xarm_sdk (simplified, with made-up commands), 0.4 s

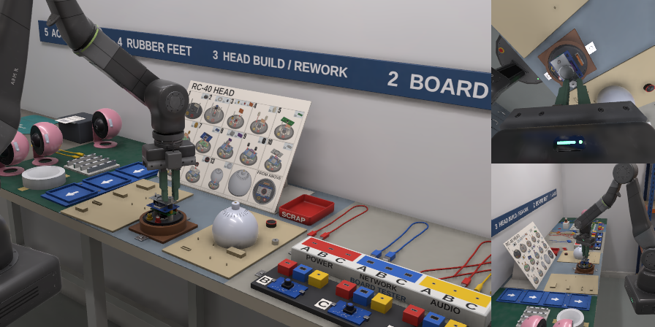R 393 -251 93, 0 0 -100, 78 -63 0, 14. Base. Camera -630 -959 596, 84 43 -33, 45 -89 1
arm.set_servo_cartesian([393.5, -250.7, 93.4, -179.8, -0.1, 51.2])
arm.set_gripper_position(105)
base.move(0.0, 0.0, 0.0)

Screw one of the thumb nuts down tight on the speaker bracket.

arm.set_servo_cartesian([394.1, -250.7, 92.9, -179.9, 0.1, -2.4])
arm.set_gripper_position(74)
